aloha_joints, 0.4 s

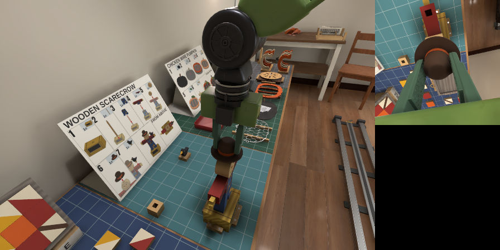R joints 3 31 100 0 49 -94, 833 -45 246, 0 0 -100, -100 -1 0, 38. Torso joints 653. Camera 739 304 555, 40 -72 -56, -89 -46 -5
[0.058, 0.546, 1.747, 0.002, 0.848, -1.636, 0.37, 0.653]

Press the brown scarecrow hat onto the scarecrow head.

[0.058, 0.562, 1.764, 0.002, 0.814, -1.636, 0.28, 0.653]
